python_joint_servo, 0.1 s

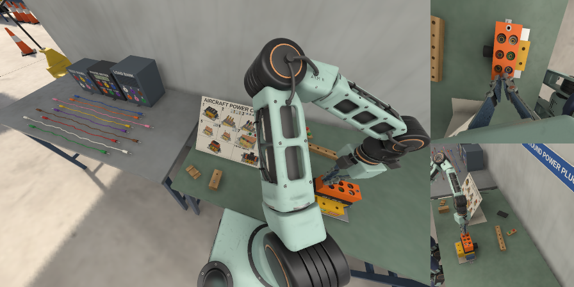R joints -36 56 -88 128 63 68 161, 344 -189 155, 1 -2 -100, -93 -38 0, 8. Torso joints 412. Base. Camera -12 159 699, 55 20 -81, 33 -94 0
arm.servo_j([-0.620, 0.979, -1.544, 2.234, 1.105, 1.183, 2.804])
arm.gripper.move(0.008)
torso.move(0.412)
base.move(0.000, 0.000, 0.000)

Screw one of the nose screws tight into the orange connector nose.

arm.servo_j([-0.620, 0.973, -1.545, 2.234, 1.109, 1.182, 2.793])
arm.gripper.move(0.018)
